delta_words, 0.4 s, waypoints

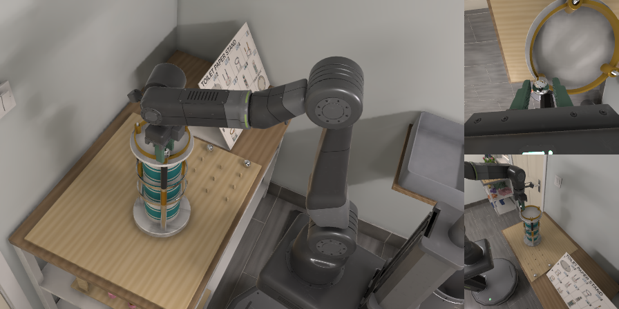R -66 916 758, 0 100 0, 41 0 91, 37. Base. Camera 2066, 9 76 64, 99 -11 0

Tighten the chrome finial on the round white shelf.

R up 1 away 1 tipaway 0 close 37 B500500500
